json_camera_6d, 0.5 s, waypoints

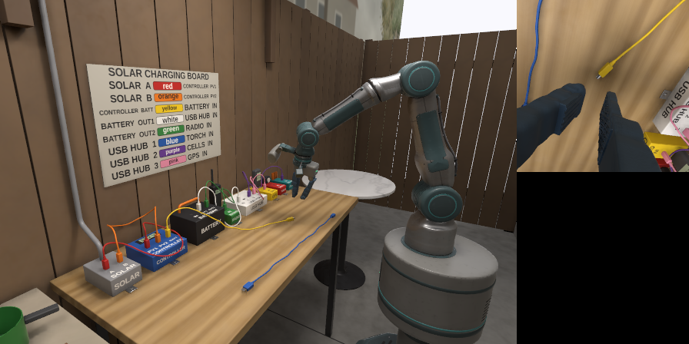R 149 85 1156, -9 87 49, -84 -33 43, 22. Base. Camera 513, 0 -96 -27
{"arm": {"position": [0.149, 0.085, 1.156], "rotation": [-0.528, 0.372, -0.764, -0.844, -0.325, 0.425], "gripper": 0.022}, "base": [0.000, 0.000, 0.000]}

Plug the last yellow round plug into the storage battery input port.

{"arm": {"position": [0.149, 0.086, 1.156], "rotation": [-0.893, 0.141, -0.427, -0.439, -0.474, 0.763], "gripper": 0.022}, "base": [0.000, 0.000, 0.000]}
